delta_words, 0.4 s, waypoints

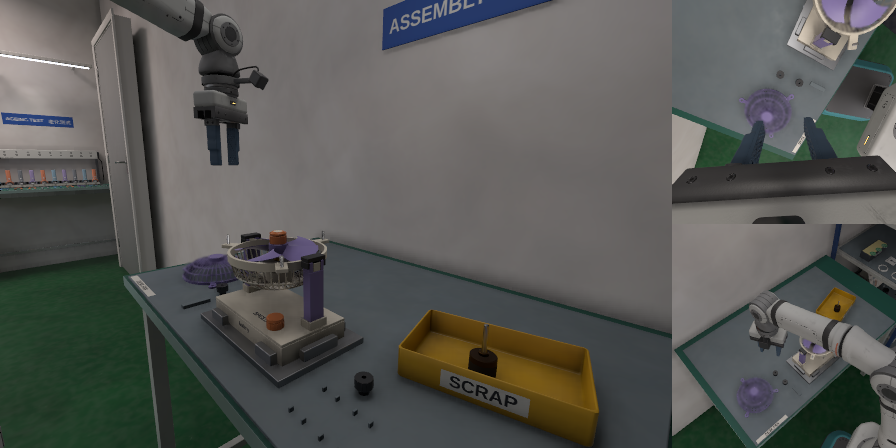R -222 2 676, 0 100 -1, -28 -1 -96, 48. Base. Camera 275, 0 19 98, 100 -1 0

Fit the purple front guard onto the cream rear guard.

R left 47 down 92 away 62 ccw 33
